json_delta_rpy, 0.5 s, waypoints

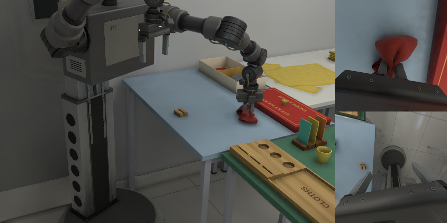R 314 -36 380, 0 0 -100, 0 -100 0, 110. L 464 448 16, 0 0 -100, 74 67 1, 17. Base. Camera 1227 -1082 822, -57 70 -43, 77 64 3

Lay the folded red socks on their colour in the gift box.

{"right": {"position": {"x": 0.3, "y": 0.5, "z": 0.0}}, "left": {"position": {"x": -1.5, "y": 1.8, "z": 74.3}, "rotation": {"roll": 0.0, "pitch": 0.4, "yaw": -0.1}, "grip": 0.07}}
